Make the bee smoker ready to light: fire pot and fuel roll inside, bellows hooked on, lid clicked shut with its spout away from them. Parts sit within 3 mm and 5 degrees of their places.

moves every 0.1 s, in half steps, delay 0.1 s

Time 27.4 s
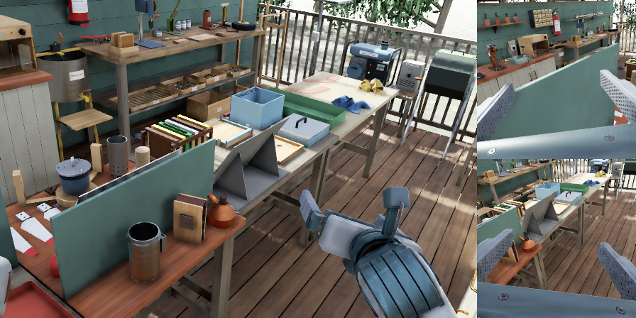C529 R558603394502529596597523491128e597646290 L313608386482507598598497518128e285673293

hold
R500496500 L501496499
R500486500e500486500 L500486500e500486500
R500470500e500470500 L500470500e500470500
R500454497e500454500 L499454499e500452500
R500440497e501440501 L500440497e496440504
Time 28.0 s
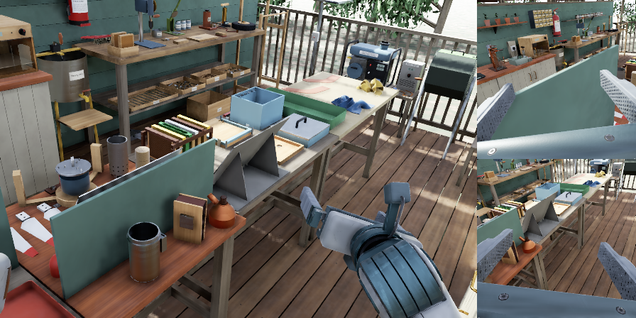C529 R558600395502529596597523491128e597643290 L313606386482507598598497518128e285671294

R500440497e503440503 L500440497e496440504
R500446500e501446501 L501446499e499444504
R500452500e500452500 L500450500e500450500
R501452499e500452500 L501450499e501452499
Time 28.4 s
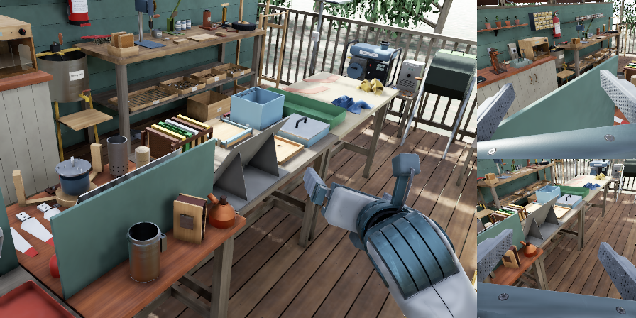C529 R558590394502529596597522491128e597633290 L313596386482507598598497518128e285661294

R501448499e499448499 L501448499e501450499
R500444497e500446500 L501446499e500446500
R499444499e500444500 L499446499e500446500
R499448499e500448500 L499448499e500448500
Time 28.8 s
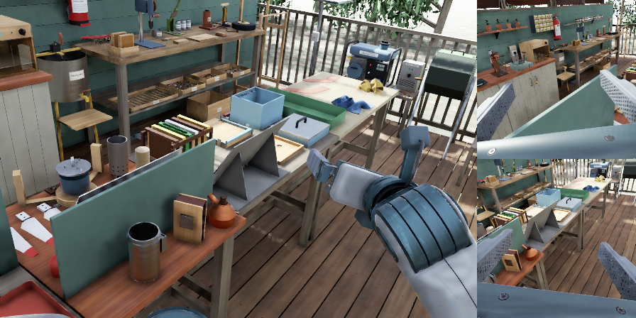C529 R558581394502529596597523491128e597625290 L313587386482507598598497518128e285652294

R500454500e499452499 L499452499e500452497
R501464499e497464494 L501464499e504464493
L501480499
hold
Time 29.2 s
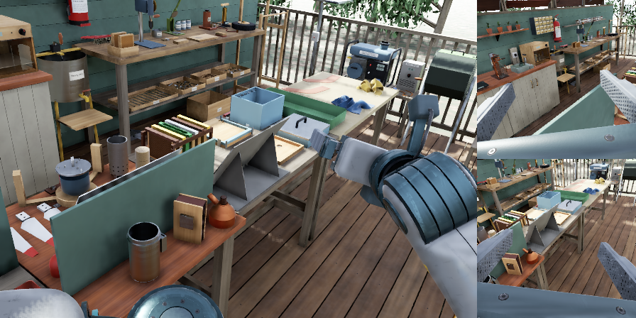C529 R558573395502529596597523491128e597616290 L313578386482507598598497518128e285643294

hold
L500498500
hold
hold
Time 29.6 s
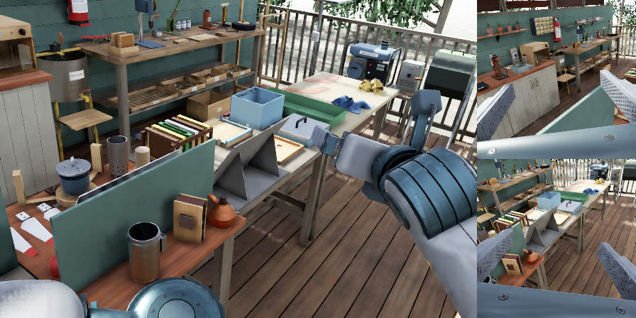C529 R558572394502529596597523491128e597615289 L313578386482507598598497518128e285643293

hold
B500497502
B501492506
B502485511
B503479515
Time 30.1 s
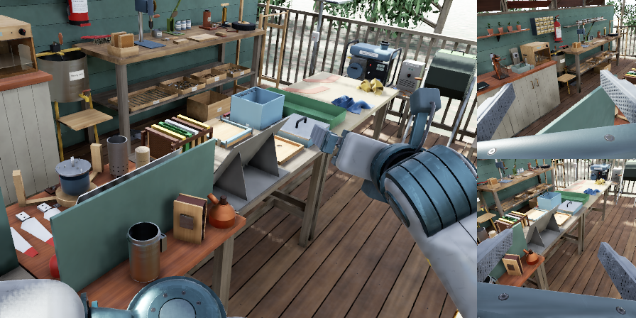C529 R557572395501529596597522492128e598615291 L313578386481507598598497519128e287643293

B503472519
B504466524
B505461529
B506456533
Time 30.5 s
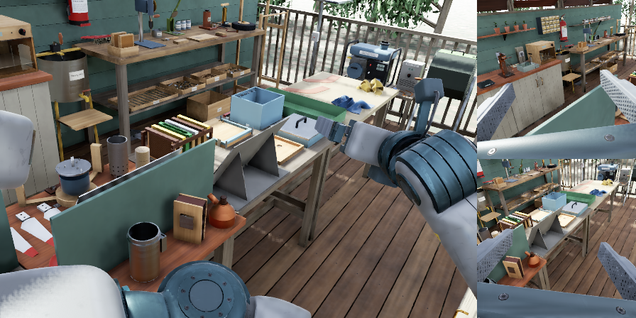C529 R561572407496529596597522497128e607615305 L317578384476507597597497524128e296643290

B507450536
B508445539
B509441543
B509437546
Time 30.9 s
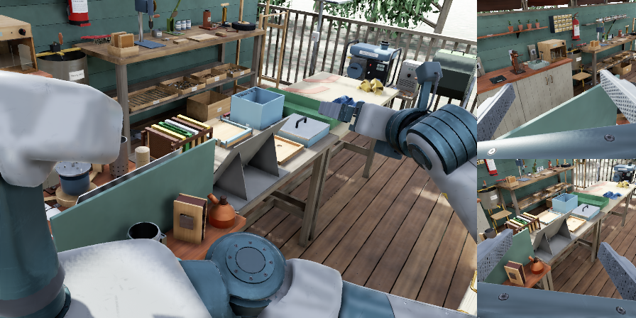C529 R565572429486529595597522507128e621615332 L325578380466507594594497534128e314643285

B510434548
B510431550
B511429552
B511427553
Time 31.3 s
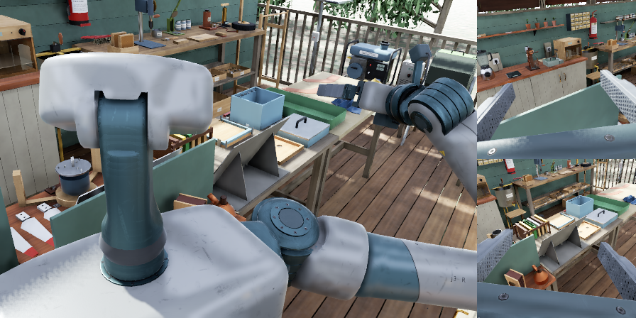C529 R568572459473529592595523521128e637615371 L337577377453507588588497547128e339643281

B512426554
B512425555
B512425555
B511425554
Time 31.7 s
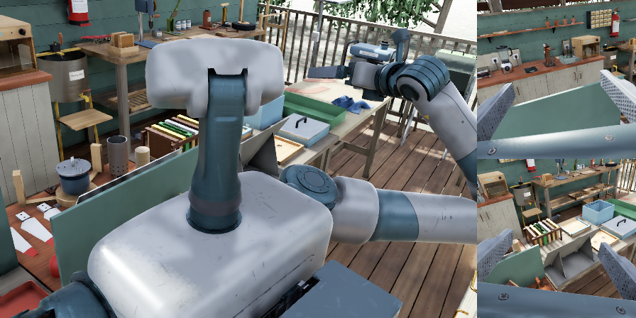C529 R565572493459529587591523535128e647615416 L350577376440507580580497560128e367643281

B511426553
B511428552
B511431551
B510433549
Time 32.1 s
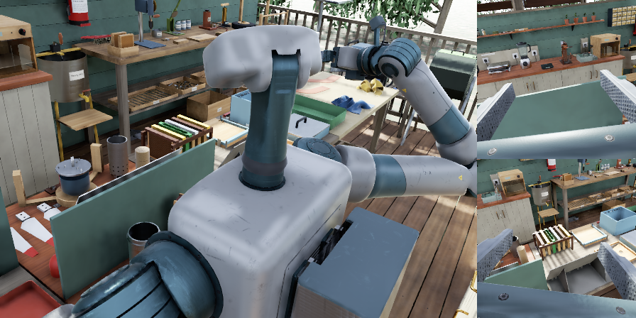C529 R559572522448529580585523547128e650615463 L362577377430507571571497571128e395643285

B510436547
B509440544
B508444540
B507449537
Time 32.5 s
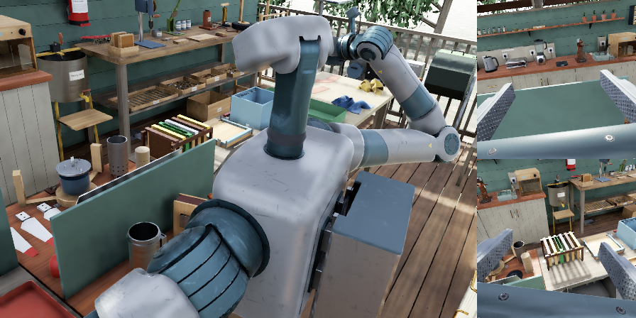C529 R547572554436529571577523560128e647615504 L375577379420507559559497581128e418643293

B506454534
B505459530
B505464525
B504471521
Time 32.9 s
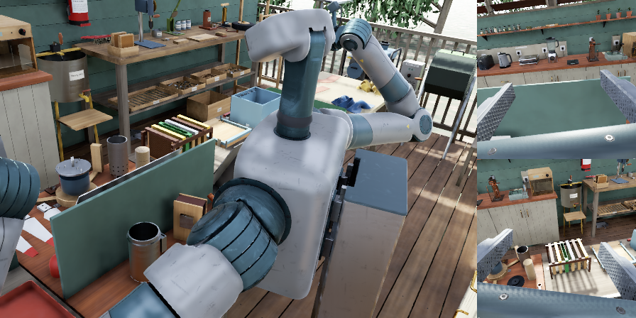C529 R536572572429529564570523568128e641615533 L382577382414507551550497586128e435643300

B503477517
B502483513
B501490508
hold
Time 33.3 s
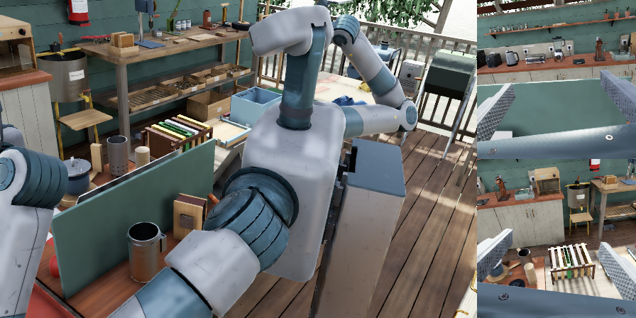C529 R530572582426529560567523571128e637615548 L386577384411507546546497589128e443643305

hold
hold
hold
hold
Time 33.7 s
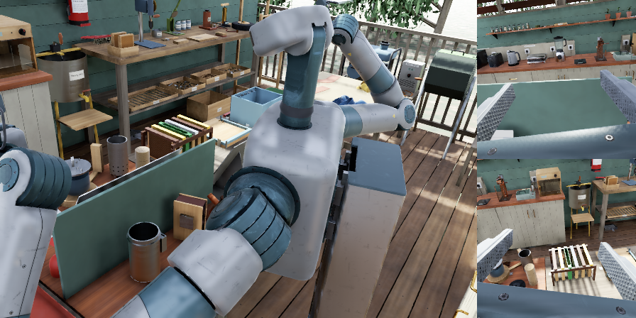C529 R529572582425529560566522572128e636615549 L387578383411507545545497589128e444643305

R487514513499500499500
R470528527497498494500
R449548545496496490500
R435562562496496487474
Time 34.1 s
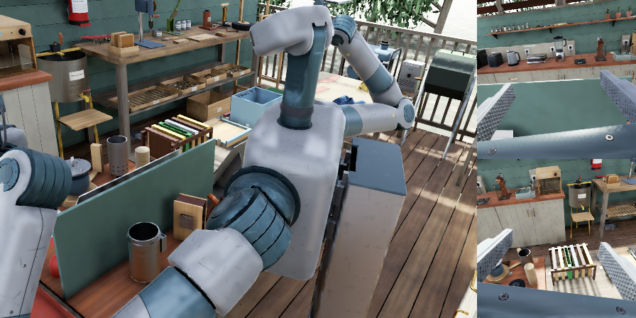C529 R527574584425530559566522572128e635615551 L387577383411507545545497589128e444643305

R426570570494496486500
R422572572494496486500
R422574572494496486500
R422576572494496486500
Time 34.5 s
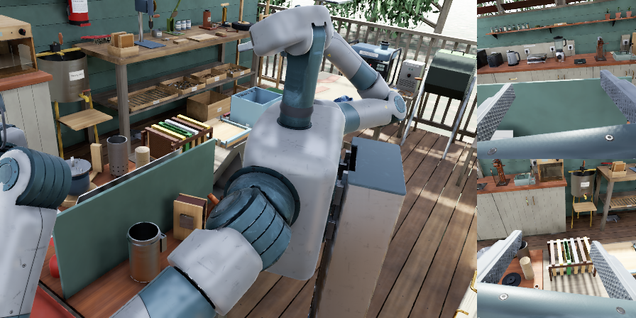C529 R515585596426538556566520573102e630613558 L387577383411507546545497589128e444643305

R420576570493496484500
R419576566493496484500e442478558
R413578560493496484500
R412578556494496486500
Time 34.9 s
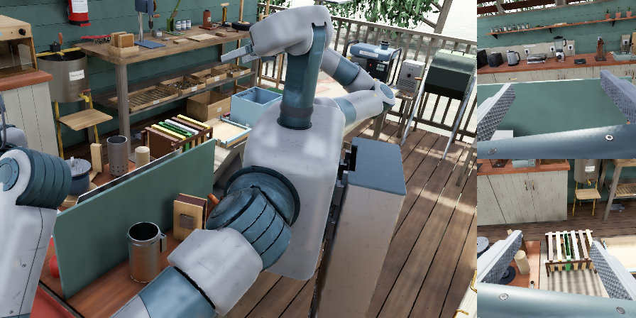C529 R501598608429547552565517574102e622609567 L387577383411507545545497589128e444643305

R411578552493498484500
R409578547494496483500
R408578546494496483500
R406580545496496484500
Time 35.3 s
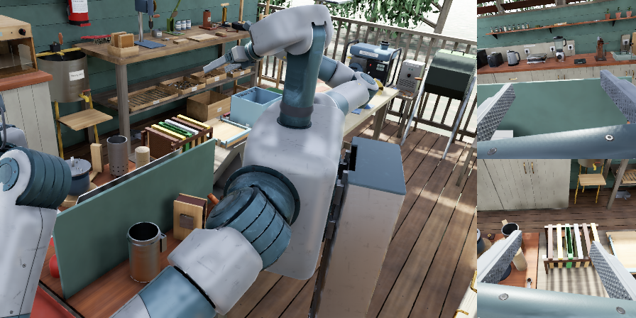C529 R485611617432556548565514575102e610605577 L387578383411507545545497589128e444643305

R406578542494496486500
R405578535493496484500
R402578526493496484500
R399578518493496484500
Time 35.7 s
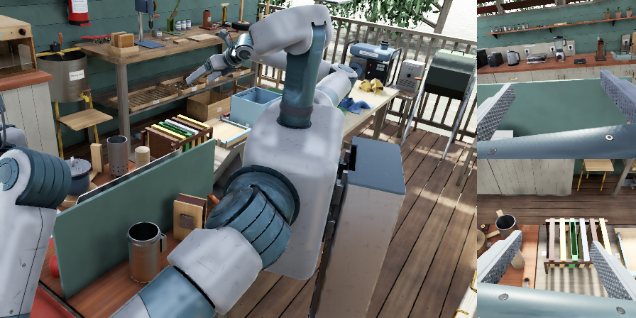C529 R469625625437564544564510576102e594601586 L387578383411507545545497589128e444643305

R398578511493496484500
R397578506493496484500
R397578504494496486500
R397576501494496486500
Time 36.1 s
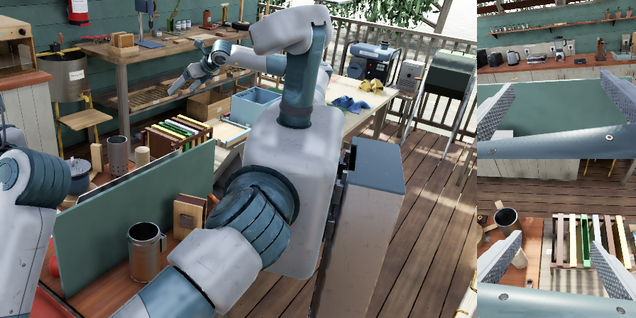C529 R451639628442572539562508578102e574601593 L387578383411507545545497589128e444643305

R398574496494496486500
R397574492494496483500e371512509
R395574488494496483500e367508502
R395572482494496486500
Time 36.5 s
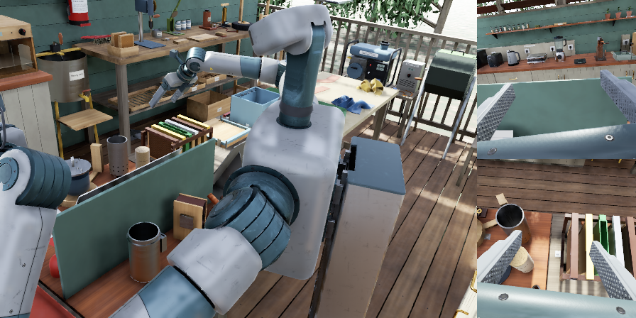C529 R433653628448578534561505579102e552604596 L387578383411507545545497589128e444642305

R397570478494496486500
R397570475494496486500
R397570472494496486500
R397570472496496487500
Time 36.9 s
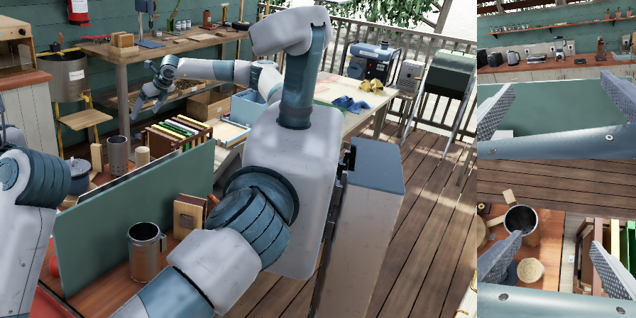C529 R414665625455584530559503581102e529606594 L387578383411507545545497589128e444642305

R401566471496496487500
R408562475494496489500
R425548478496496490500
R448534484
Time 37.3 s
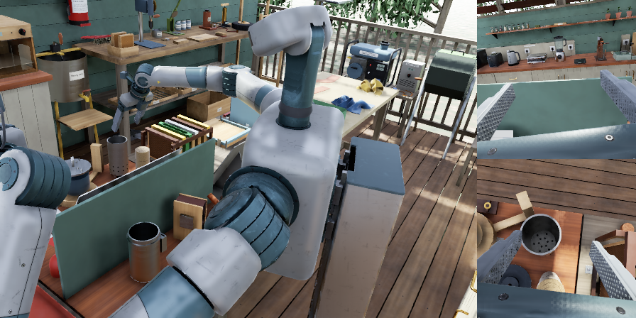C529 R397677620462589525557501582102e506610587 L387578383411507545545497589128e444642305

R472518491500498497500
hold
hold
hold
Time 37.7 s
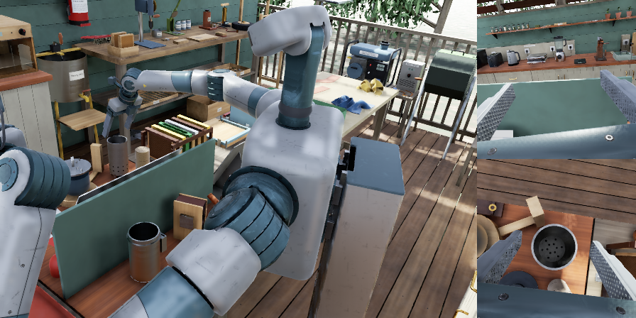C529 R390682618464590524556500583102e496613582 L386578383411507545545497589128e444642305

hold
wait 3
R504498499
hold
hold
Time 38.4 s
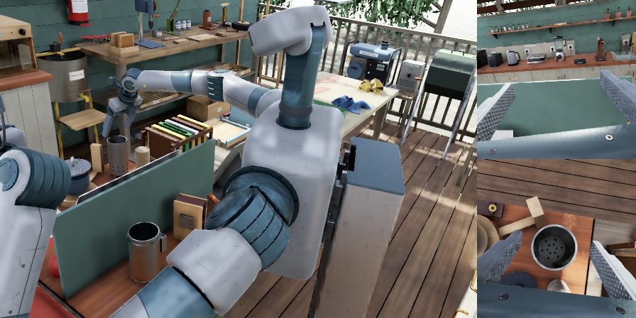C529 R389682618464590524556500583102e496613582 L387578383411507545545497589128e444642305

hold
R500516500
R500530500
R500542500500502500500
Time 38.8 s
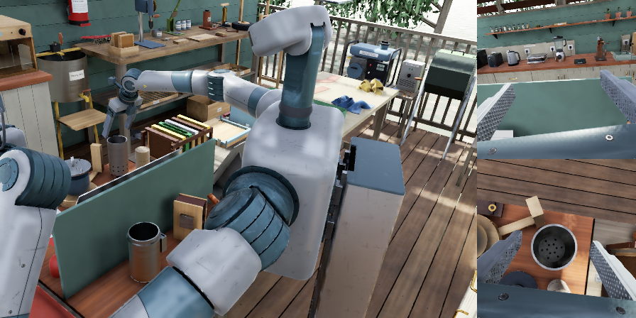C529 R390682618464590524556500583102e496613582 L387578383411507545545497589128e444642305

R500540500
R501534499
R501526499
R501516499
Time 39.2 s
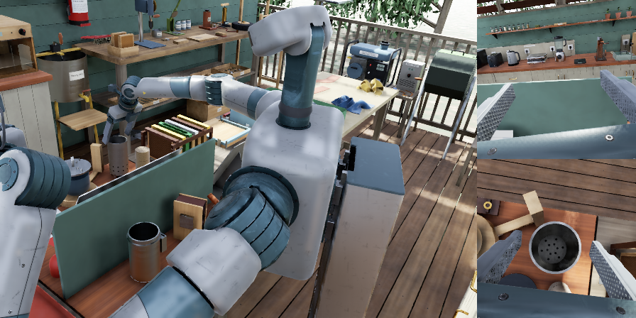C529 R389690618464590524556500583102e495616581 L387578383411507545545497589128e444642305

R503508500
hold
hold
R501500499500500500468
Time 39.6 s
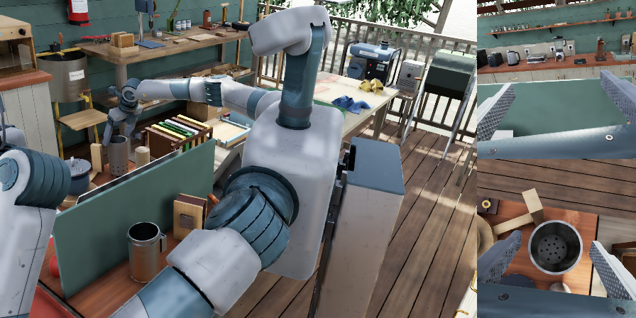C529 R389692618464590524556500583102e495617580 L387578383411507545545497589128e444642305

R501500499
hold
hold
hold
hold
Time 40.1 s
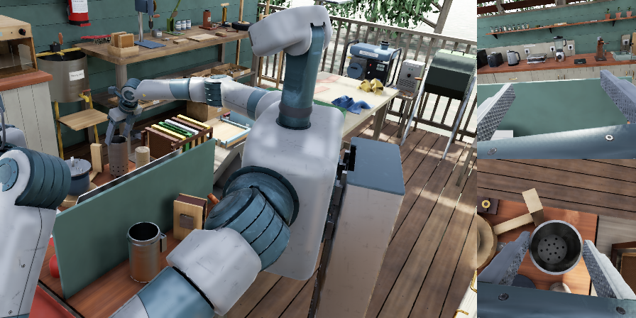C529 R389692618465590524556500583079e494617580 L387578383411507545545497589128e444642305

R504476493
R510452482
R520426458
R533414431500502500500
R540410413e548452529
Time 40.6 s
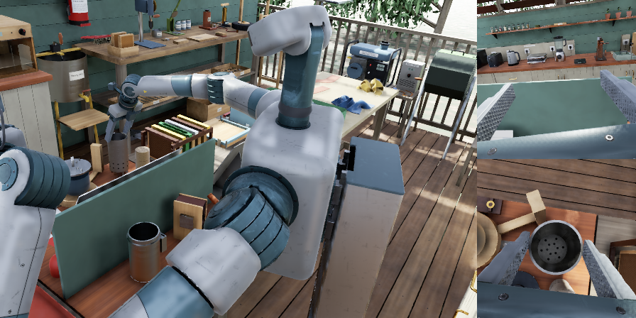C529 R390687617465590524557500582079e497614582 L386578383411507545545497589128e444642305

R545410403499504501500e545452526
R545412400
R545414397497504500500
R545414400499504499500
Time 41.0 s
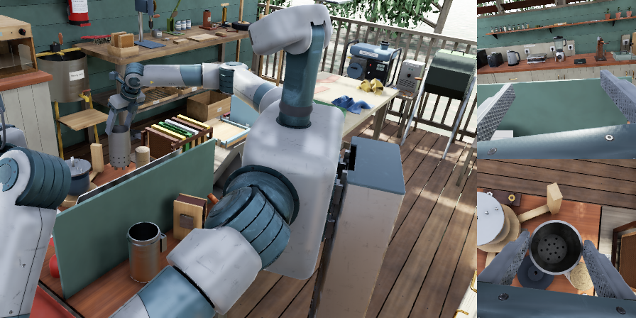C529 R396672602464590526558500581079e506606587 L387578383411507545545497589128e444643305

R543414398
R545414400499504499500
R545412397499504499500
R545412397
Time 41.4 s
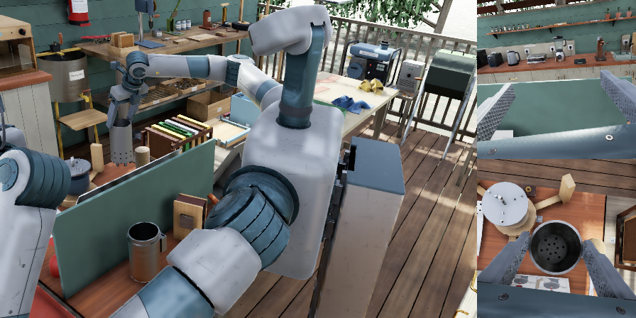C529 R405656583465590526560500580079e510600589 L387578383411507545545497589128e444642305

R545414397499504499500e486456491
R545414397e483450489
R545412400500504500500
R545412400
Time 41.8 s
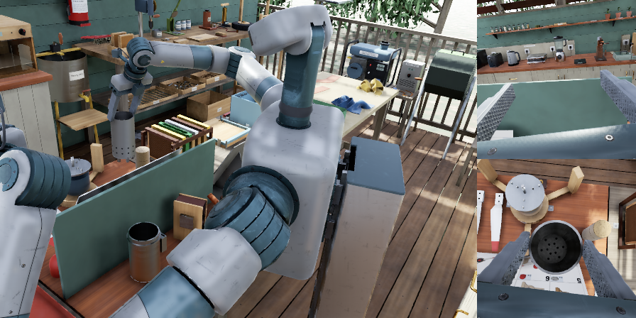C529 R412641565466590527562500579079e508593588 L387578383411507545545497589128e444642305

R546412398500504500500
R545412397499504499500
R545414397499504499500e462432467
R545418394499504499500e468412462
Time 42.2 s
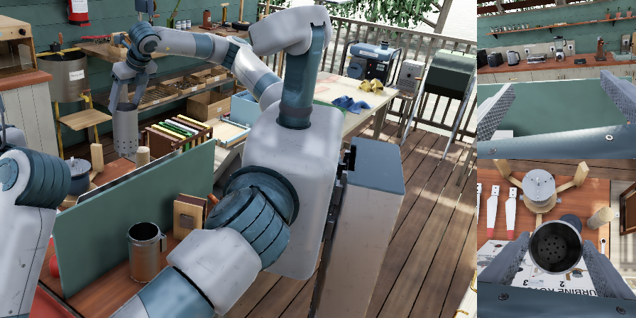C529 R419626548466590528564500577079e504585585 L387578383411507545545497589128e444642305

R547424391e475392455
R550434386500504500500e478384446
R552446382e475392440
R555464379499504499500e465412436
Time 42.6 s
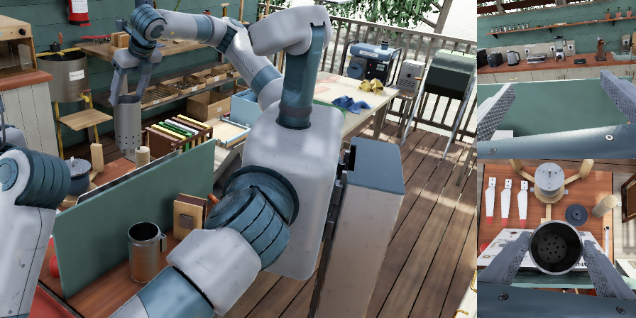C529 R427612530467590528565500576079e499568578 L387578383411507545545497589128e444642305

R552486382e465420433
R542536408499502499500e468448447
R526586441e466490469
R514622472e460534491
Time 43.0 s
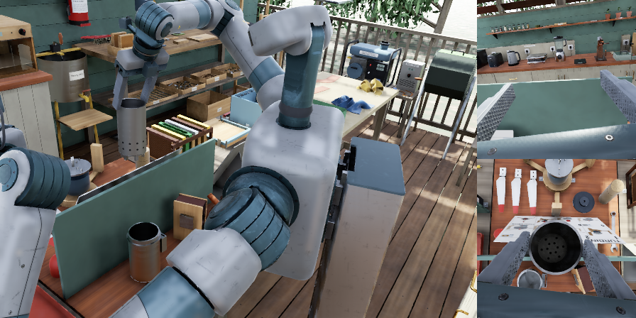C529 R434608512467590529566500575079e494554567 L387578383411507545545497589128e444642305

R506636492499500499500e458560503
R504634499e459568504
R507642499e460578508
R506624503e466570505
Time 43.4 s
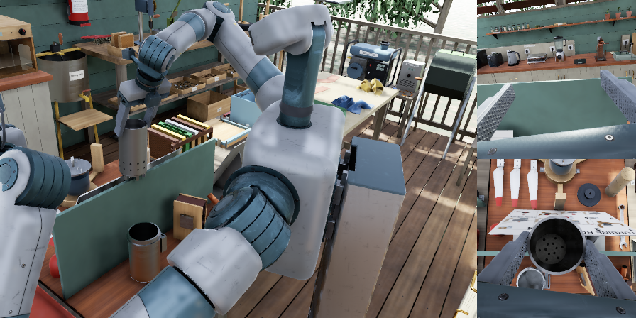C529 R436626507466589530567500574080e487560566 L387577383411507545545497589128e444642305

R499600501
R501566501
R506534503
hold
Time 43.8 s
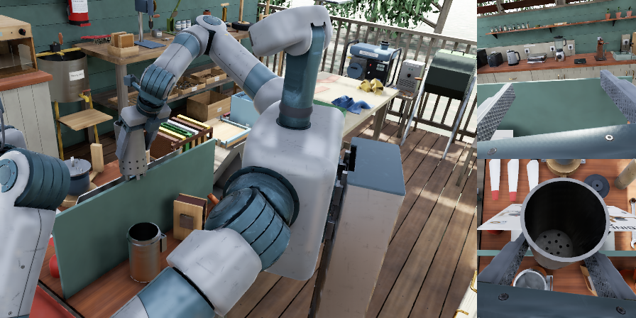C529 R436644506466590528567502574079e483569567 L386578383411507545545497589128e444643305

hold
hold
R506488503501500496500
R506464500500500497500
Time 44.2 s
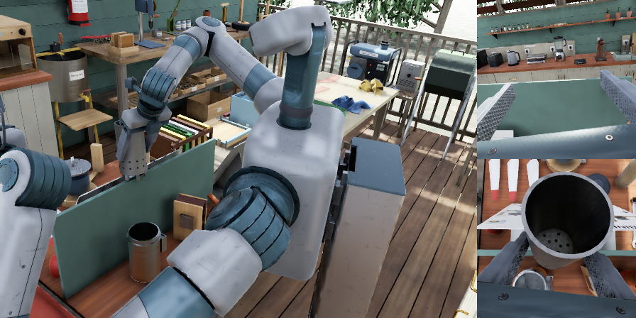C529 R436645506466589528567502574079e483570567 L387578383411507545545497589128e444642305

R504438493501500501500
R503426477500498506500
R502448442504492507500e473452453
R499476408507488507500e440456419
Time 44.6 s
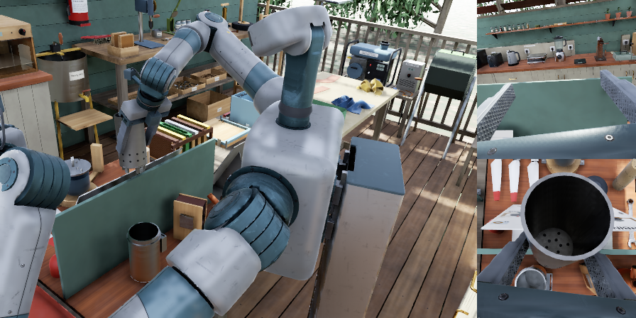C529 R437637505466589528567502575079e484565566 L387578383411507545545497589128e444642305

R498498378510484507500e412462388
R498506367510482507500e408470372
R500508363508482509500e413474364
R501510364508482509500e420480357
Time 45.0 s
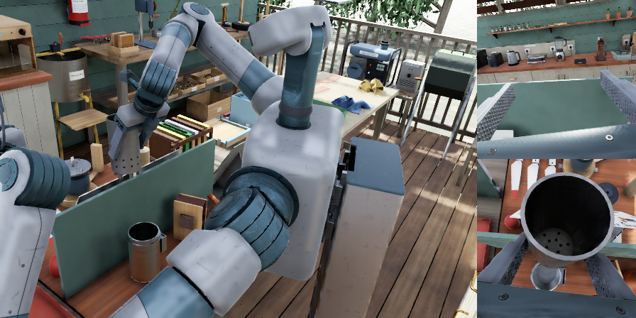C529 R436635487460586530560500580079e472558549 L386578383411507545545497589128e444642305

R500516366508482509500e428490352
R499528371508482509500e435502354
R498558390507484507500e439526372
R495586415504488504500e444554392
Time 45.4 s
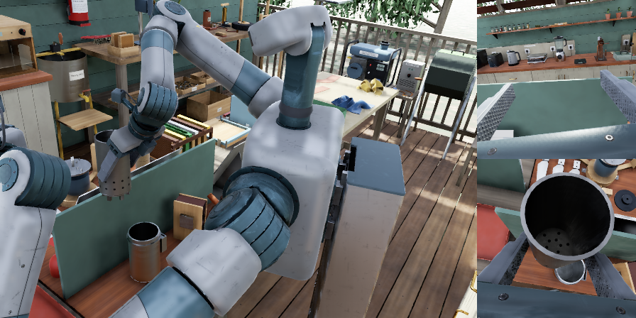C529 R435637464452583530551498586079e459555523 L387578383411507545545497589128e444642305

R495612446e448576425
R493628470e452594449
R494634486499498501500e459598462
R494636491e465602467
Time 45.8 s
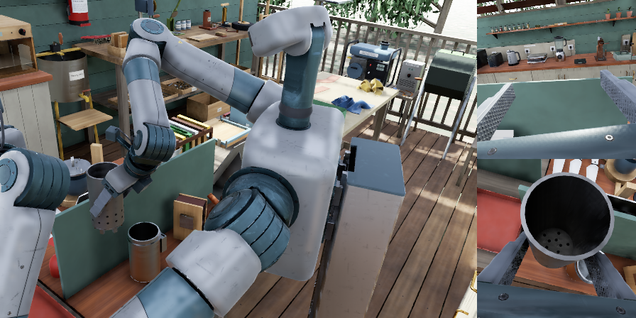C529 R434655452450581530547497588079e449567507 L386578383411507545545497589128e444642305

R494636491e471602470
R494636491e476606467
R494636491e480606474
R493634493e486606474
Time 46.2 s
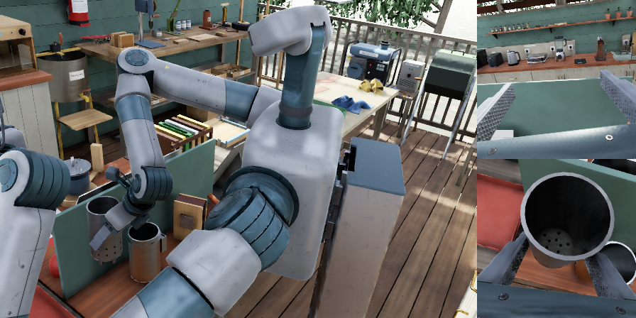C529 R432679450449581529547498588079e443585501 L387578383411507545545497589128e444642305

R493630493e490608479
R493622493e499624499
R497598494e503608506
R499570499
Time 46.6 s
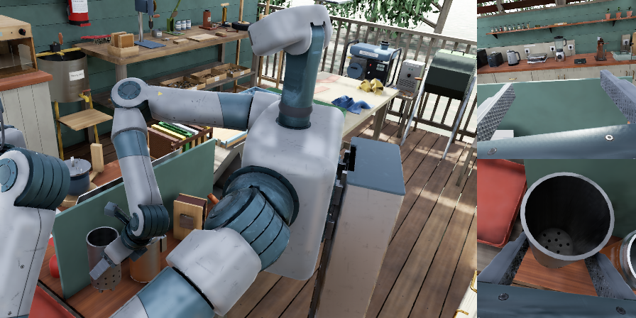C529 R430701448449581529547498588079e441604497 L386578383411507545545497589128e444642305

R500538500
hold
R503504500
hold
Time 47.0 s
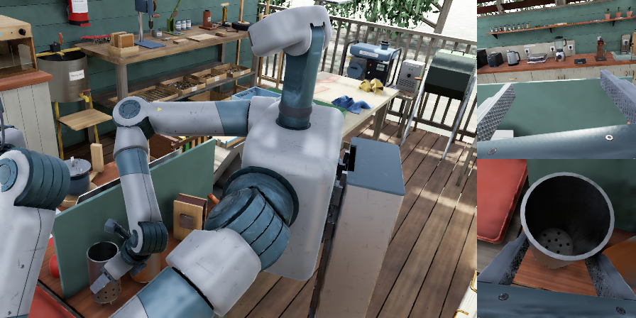C529 R430711448449581529547498588079e442614498 L386578383411507545545497589128e444642305

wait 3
R503500503
hold
hold
R501506501
R501514501500500497500
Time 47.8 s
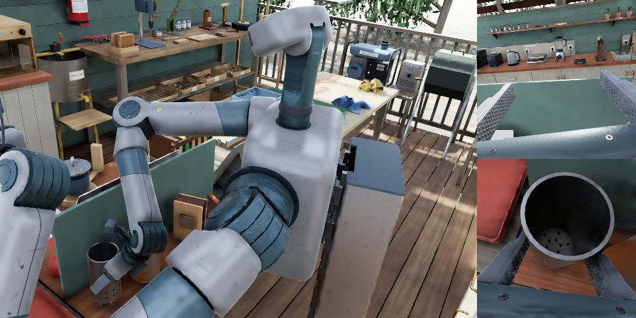C529 R430711448449581529547498588079e442614498 L386578383411507545545497589128e444642305

R500518503
R500518503
R501512501499500499500
R501506501499500499523
